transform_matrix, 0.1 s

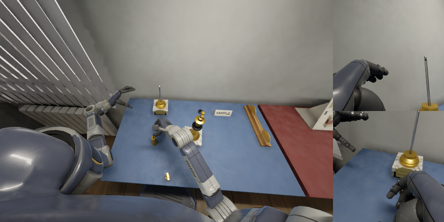R 368 163 899, -13 55 -82, 97 24 0, 29, tips 15 17 124, 15 78 125, 7 44 74, -10 40 66, -21 39 60. L 521 370 943, 47 -76 -45, -70 -1 -71, 96, tips 15 12 123, 21 -106 124, 4 -106 125, -13 -107 122, -28 -104 102. Base. Head 16 53. Camera 104 22 1475, 57 16 -81, 27 -96 0
right matrix: -0.194 0.972 -0.132 0.368 0.799 0.235 0.554 0.163 0.570 0.002 -0.822 0.899; gripper: 0.029; thumb: 0.015 0.017 0.124; index: 0.015 0.078 0.125; middle: 0.007 0.044 0.074; ring: -0.010 0.040 0.066; little: -0.021 0.039 0.060
left matrix: -0.540 -0.700 0.467 0.521 -0.647 -0.009 -0.762 0.370 0.538 -0.714 -0.449 0.943; gripper: 0.096; thumb: 0.015 0.012 0.123; index: 0.021 -0.106 0.124; middle: 0.004 -0.106 0.125; ring: -0.013 -0.107 0.122; little: -0.028 -0.104 0.102
base: 0.000 0.000 0.000
head: 0.271 0.934

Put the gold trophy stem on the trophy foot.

right matrix: -0.242 0.956 -0.167 0.345 0.786 0.294 0.544 0.162 0.569 0.001 -0.822 0.883; thumb: 0.015 0.016 0.124
